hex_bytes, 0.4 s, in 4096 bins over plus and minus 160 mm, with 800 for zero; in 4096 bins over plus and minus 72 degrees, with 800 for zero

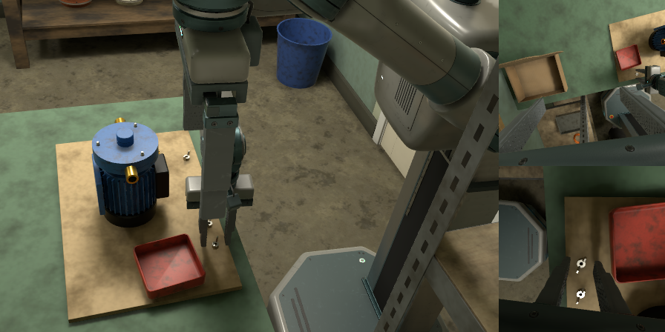R 14 902 771, 0 100 0, -99 0 -16, 40. L -13 388 439, 0 100 0, -20 0 98, 128. Camera 1761, 6 66 74, 100 -9 0

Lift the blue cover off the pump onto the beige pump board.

7D582F3B47F97FE82B84B800800800800800800000
